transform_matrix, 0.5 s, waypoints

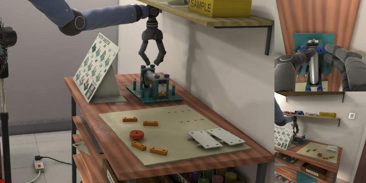R 985 -461 913, 4 -4 -100, 74 -67 5, 24, tips 0 -24 176, 15 23 178, -15 22 178. Base. Camera -1007 -1558 1464, 82 49 -30, 52 -85 4
matrix: 0.670 0.741 0.035 0.985 0.742 -0.669 -0.040 -0.461 -0.006 0.053 -0.999 0.913; gripper: 0.024; thumb: 0.000 -0.024 0.176; index: 0.015 0.023 0.178; middle: -0.015 0.022 0.178
base: 0.000 0.000 0.000

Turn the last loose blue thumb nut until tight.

matrix: -0.363 0.931 0.047 0.984 0.932 0.362 0.018 -0.463 0.000 0.050 -0.999 0.912; middle: -0.015 0.023 0.178
